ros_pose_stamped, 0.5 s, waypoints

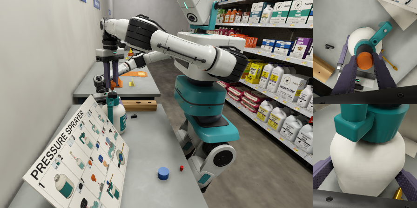R 459 -55 61, -33 75 -57, 92 40 0, 123. L 459 -53 258, 0 0 -100, 69 73 0, 34. Base. Camera 399 787 536, -17 -90 -41, -98 16 6
right_pose: {position: {x: 0.4594, y: -0.0549, z: 0.0613}, orientation: {x: -0.487, y: -0.742, z: -0.252, w: 0.386}}
right_gripper: {position: 0.1232}
left_pose: {position: {x: 0.4589, y: -0.0531, z: 0.2579}, orientation: {x: -0.370, y: -0.929, z: 0.000, w: 0.000}}
left_gripper: {position: 0.0341}
base: {forward: 0.0000, left: 0.0000, turn_left: 0.000}

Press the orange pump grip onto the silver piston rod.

right_pose: {position: {x: 0.4594, y: -0.0549, z: 0.0614}, orientation: {x: -0.487, y: -0.742, z: -0.252, w: 0.386}}
right_gripper: {position: 0.1182}
left_pose: {position: {x: 0.4591, y: -0.0529, z: 0.2386}, orientation: {x: -0.369, y: -0.929, z: 0.000, w: 0.000}}
left_gripper: {position: 0.0241}
